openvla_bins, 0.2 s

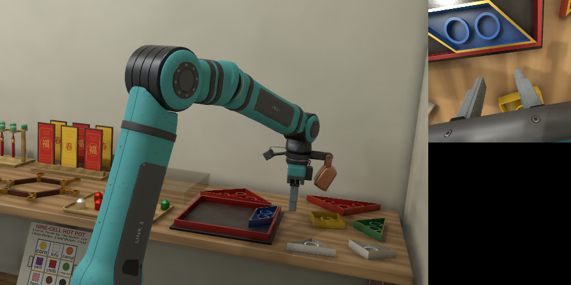R 224 176 1418, -8 98 18, 16 -17 97, 44. Camera 468, 7 -98 -18

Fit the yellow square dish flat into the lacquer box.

164 133 133 129 117 125 102
